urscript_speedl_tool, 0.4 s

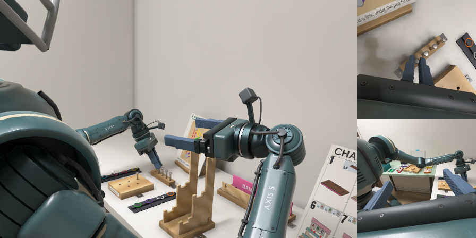R 24 190 631, -82 7 56, 56 -9 83, 110. L -63 477 1118, 49 87 -11, -21 0 -98, 11. Base. Camera 530, 1 25 97, 100 -3 0

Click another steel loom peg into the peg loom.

speedl(in_tool([0.000, 0.000, 0.000, 0.00, 0.00, 0.00]), a=5) # right
rq_move(0) # right
speedl(in_tool([0.018, 0.002, -0.036, 0.00, 0.00, 0.00]), a=5) # left
rq_move(255) # left
set_base([0.000, 0.000, 0.000])
